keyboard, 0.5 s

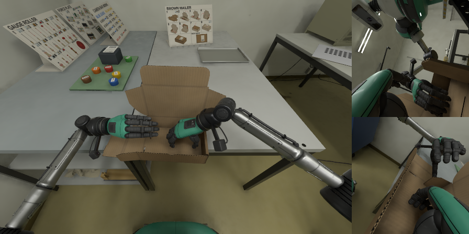R 30 450 250, 0 100 1, -99 0 10, 66, tips 15 7 124, 21 87 125, 4 88 125, -13 90 122, -28 92 108. L -94 380 266, 89 37 27, -46 69 56, 96, tips 16 10 123, 21 -104 125, 4 -106 126, -13 -107 122, -28 -105 102. Base. Head 0 34. Camera 1186, 0 75 66, 100 0 0

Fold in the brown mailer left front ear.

R> z2 L> a55 r4 s13 k12 q7 j3 thumb 0 1 0
